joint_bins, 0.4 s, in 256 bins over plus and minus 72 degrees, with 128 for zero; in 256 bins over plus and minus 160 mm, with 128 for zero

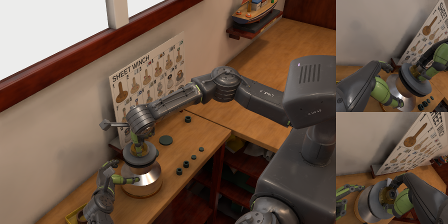R joints 100 -4 -97 69 70 -107 118, 537 24 174, -1 -1 -100, 64 -77 1, 45, tips 16 14 124, 23 75 125, 6 74 126, -10 43 56, -22 42 51. L joints 55 50 -67 92 116 -24 23, 545 94 107, -11 -90 -42, -99 12 2, 88, tips 15 4 124, 24 -98 125, 6 -99 125, -10 -40 66, -22 -39 59. Torso joints 371. Base. Camera -53 669 979, 47 -64 -61, -81 -59 0

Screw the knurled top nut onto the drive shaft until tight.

129 131 128 133 126 132 123 80 128 128 128 128 128 128 128 128 128 128 128 128 128 128 128 128 128 128 128 128 128 128 234 128 128 128 128 128 128 128 128 128 128 128 128 128 128 128 128 128 128 128
